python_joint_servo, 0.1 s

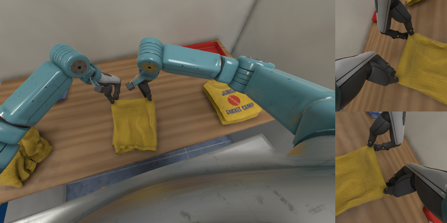R joints 64 21 -70 101 46 -90 51, 454 -45 104, -30 -10 -95, 90 30 -31, 0, tips 17 36 126, 22 52 126, 8 51 125. L joints 59 24 -58 94 53 -86 10, 485 93 102, -22 22 -95, -67 68 31, 0, tips 16 -36 126, 22 -51 126, 7 -51 126. Torso joints 328. Base. Head -18 61. Camera 123 -20 565, 45 -15 -88, -31 -95 0
right.servo_j([1.113, 0.368, -1.218, 1.761, 0.809, -1.573, 0.896])
right.gripper.move(0.000)
right.move_thumb(0.017, 0.036, 0.126)
right.move_index(0.022, 0.052, 0.126)
right.move_middle(0.008, 0.051, 0.125)
left.servo_j([1.030, 0.426, -1.013, 1.643, 0.926, -1.499, 0.174])
left.gripper.move(0.000)
left.move_thumb(0.016, -0.036, 0.126)
left.move_index(0.022, -0.051, 0.126)
left.move_middle(0.007, -0.051, 0.126)
torso.move(0.328)
base.move(0.000, 0.000, 0.000)
head.move(-0.317, 1.072)

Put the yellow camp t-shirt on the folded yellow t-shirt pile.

right.servo_j([1.120, 0.385, -1.206, 1.861, 0.800, -1.616, 0.946])
right.move_thumb(0.020, 0.077, 0.105)
right.move_index(0.018, 0.024, 0.111)
right.move_middle(0.005, 0.039, 0.118)
left.servo_j([1.031, 0.482, -0.999, 1.756, 0.952, -1.511, 0.232])
left.move_thumb(0.020, -0.077, 0.105)
left.move_index(0.018, -0.024, 0.112)
left.move_middle(0.005, -0.038, 0.119)
